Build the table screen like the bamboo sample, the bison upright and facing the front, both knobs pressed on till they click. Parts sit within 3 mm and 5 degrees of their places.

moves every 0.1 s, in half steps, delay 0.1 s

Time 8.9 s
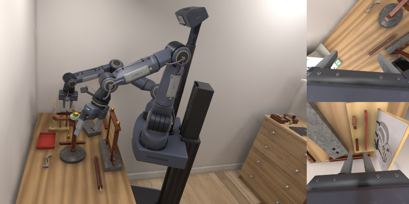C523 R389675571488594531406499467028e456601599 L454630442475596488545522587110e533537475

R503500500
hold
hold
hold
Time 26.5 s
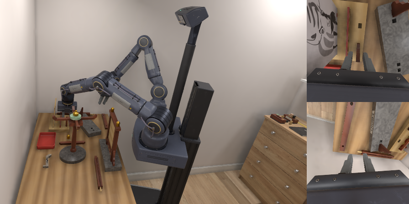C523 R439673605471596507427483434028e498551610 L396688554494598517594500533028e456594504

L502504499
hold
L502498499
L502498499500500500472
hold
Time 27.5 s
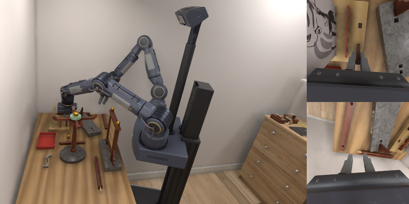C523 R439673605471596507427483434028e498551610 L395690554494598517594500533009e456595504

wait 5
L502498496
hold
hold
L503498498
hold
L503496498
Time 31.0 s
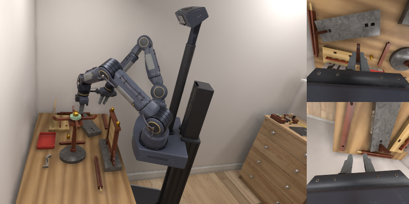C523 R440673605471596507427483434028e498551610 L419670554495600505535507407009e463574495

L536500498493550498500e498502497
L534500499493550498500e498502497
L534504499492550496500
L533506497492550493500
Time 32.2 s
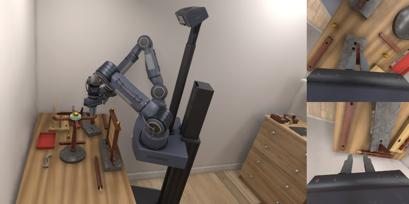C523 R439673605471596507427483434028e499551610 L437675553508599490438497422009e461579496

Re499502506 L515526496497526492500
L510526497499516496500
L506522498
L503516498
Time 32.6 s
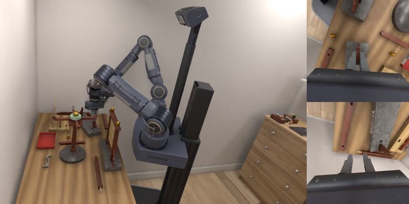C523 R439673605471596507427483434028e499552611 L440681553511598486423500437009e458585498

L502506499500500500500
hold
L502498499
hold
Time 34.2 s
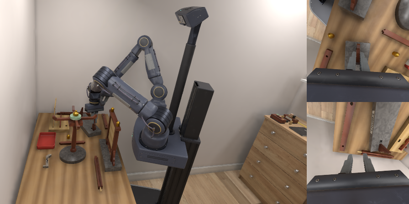C523 R440673605471596507427483434028e499551611 L440685554510599487423500437009e457587499

L502510499
L502510499
L502508499
L502506496
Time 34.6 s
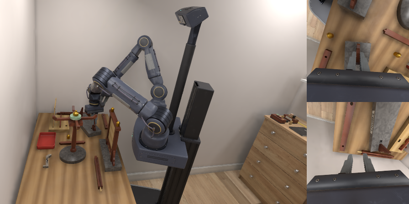C523 R439673605471596507427483434028e499552611 L440687554510599487423499437009e457588499

L502504496
hold
hold
hold
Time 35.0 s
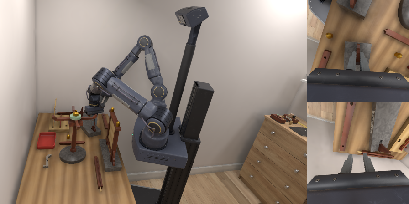C523 R440673605471596507427483434028e499552611 L440689554510599487423500437009e457588499

R500500500503494500500 L502498499501500502519
R494504502504488499504
R487510503506480501500 L502492499
R481516505508470501507 L500482500
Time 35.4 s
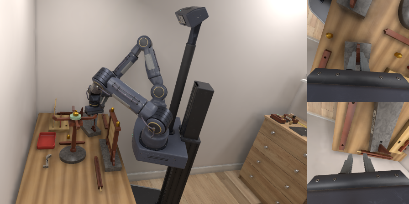C523 R438674605471595507431484430028e498552611 L440689553510599487423500437009e457588499

R475518507513462500500 L500462500
R470520508514456502503 L500446500
R468522507514454502500 L501430494506500505500
R469522509516454501500 L503422485512500509505
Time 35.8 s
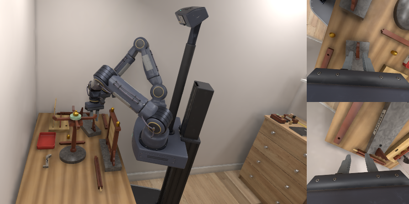C523 R433678607469595507453491412038e493556613 L439681554509599488423499437028e458584498

R468522507516454501500 L507410470519502515500
R470520508517454502500 L508410458525502519500e543422404
R470520508517454502500 L510408447525502523500e554424393
R469522509517454502500 L511410439523502523504
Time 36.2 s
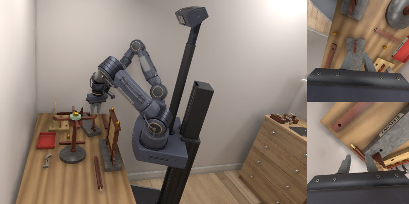C523 R425684609466594507489503401038e486563616 L441660546495600505422499438029e469565478

R469522509516456501500 L513412432517502519500
R470522510516458501500 L514418426512502516500
R473518508516460501500 L516426419508502514500
R476516508514464502500 L517430411503502513504
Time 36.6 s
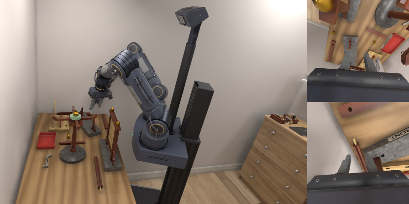C523 R419688611464593506516513402038e483567619 L443645533483598514421495438033e481555464

R484510505510476503500 L518440405497500510500
R490508503507486502500 L519450400495500506500
R496502501504492502500 L521466396494500505500
L523482392495500504500
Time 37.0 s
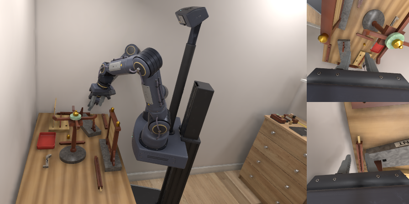C523 R416691612462592506532519407038e480571620 L447633513477596513422489439037e504547451

R503498500500500500500 L526500389494502502500
L528516393496502501503
R502498499 L527534401499502498500
L528548405504504499500
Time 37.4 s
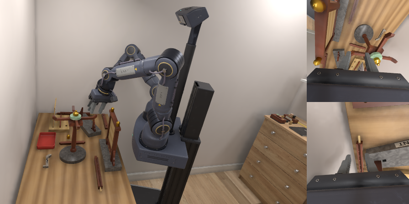C523 R416690612462592506532520407038e480571620 L452636489476596511421487440040e527542449

L530562414510506500500
L531570426514508499500
L531578436524510499500
L529582442533510500500
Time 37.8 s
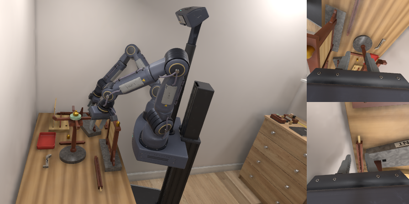C523 R416690612462592506532520407038e480571620 L458648475477595520419492442040e531541450

L526578452537512502500
L525572463541514504500e447548417
L524570472545514506500e454570394
L522568476548512506500
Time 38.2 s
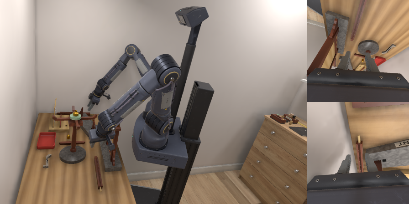C523 R416691612462592506532520407038e480571620 L463666465479583551414509450040e519551433

L523570477548512506500
L525574476548512506500
L525576476544510504500
L521572479538508504500
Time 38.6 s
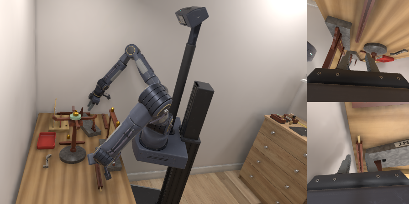C523 R416690612462592506532520407038e480571620 L467679461480563575410519461040e515569415

L517552487525506503500
L512532493515504503500
L508514497
L503504498503500500500
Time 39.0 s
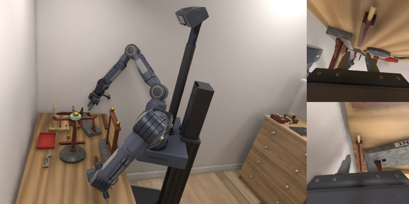C523 R416690612462592506532520407038e480571620 L470689458482548586408523468040e514590403

hold
L501498502
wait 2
L501500504
R502498503
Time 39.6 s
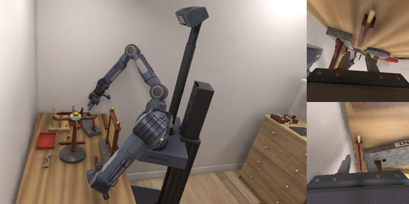C523 R416690612462592506532520407038e480571620 L470689458482548586408523468040e514591403

hold
L501498502
hold
hold
R500506500
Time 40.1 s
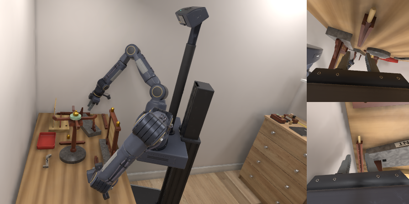C523 R416690612462592506532520407038e480571620 L470689458482548586408523468040e514591403

R500512500
R497522500e486518501
R496532501e479524499
R496538501e474528492
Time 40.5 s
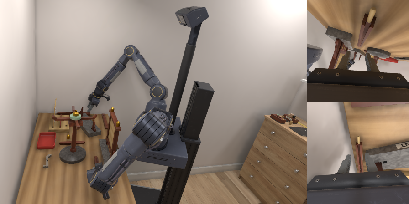C523 R415694612462592506532520407038e479573620 L470689458482548586408523468040e514591403

R496540501e471528489
R496534501e476524488
R497526502e480520490
R498518504e489514496
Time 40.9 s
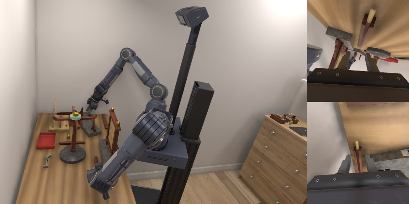C523 R414701612462592507532520407038e473578617 L470689458482548586408523468040e514591403

R501510504e493512500
R501506504e498506504
R502504503497498500462e500504507
hold
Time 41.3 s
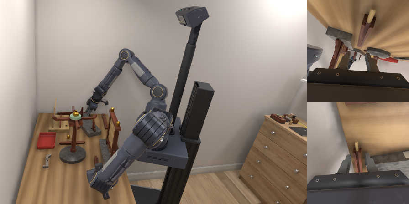C523 R413703612462592508531521407038e471580616 L470689458482548586408523468040e514591403

hold
hold
hold
hold
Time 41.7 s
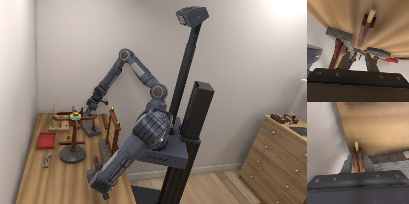C523 R413703612462592508531521407022e471579615 L470689458482548586408523468040e514591403

hold
hold
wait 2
R505498504
R505488504
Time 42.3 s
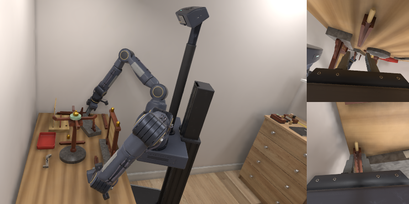C523 R413702612462592507531521407019e471579615 L470689458482548586408523468040e514591403

R504468505499496498500
R505450506503494500500
R505438506508486501500
R504434505514478499500
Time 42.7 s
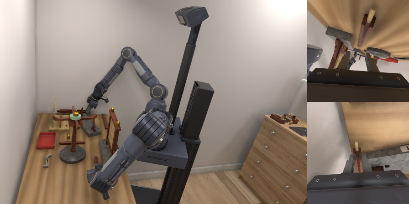C523 R413695612461592507535522409019e476574618 L470689458482548586408523468040e514591403

R502432503523468497500
R502434503529462498500
R502434499529458498500
R503436498528458497500
